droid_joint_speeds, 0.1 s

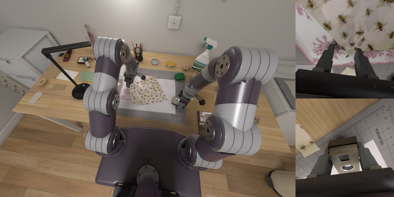R joints 0 11 29 117 8 22 -74, 364 -176 43, 2 5 -100, -92 39 0, 56. L joints -4 40 9 98 -26 32 99, 499 211 24, 8 23 -97, -96 29 -1, 46. Torso joints 575. Base. Camera 9 8 684, 49 6 -87, 13 -99 0

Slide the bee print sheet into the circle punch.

[0.00, 0.00, 0.00, 0.00, 0.00, 0.00, 0.00, 0.51, 0.00, 0.01, 0.01, 0.00, -0.01, -0.01, 0.01, 0.44, 0.000, 0.000, 0.000, 0.00]
